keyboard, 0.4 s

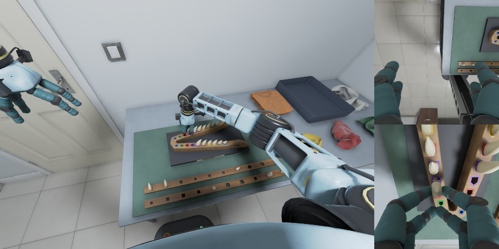R -7 589 424, -6 100 -1, 21 0 -98, 9, tips 19 -12 130, 19 13 131, -19 5 130, -19 -6 130. L -380 281 267, 0 100 0, 98 0 21, 112, tips 19 66 131, 19 -66 131, -19 -66 131, -19 66 131. Base. Head -12 52. Camera 711, 0 79 61, 100 0 0

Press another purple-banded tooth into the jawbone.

R> d2 x9
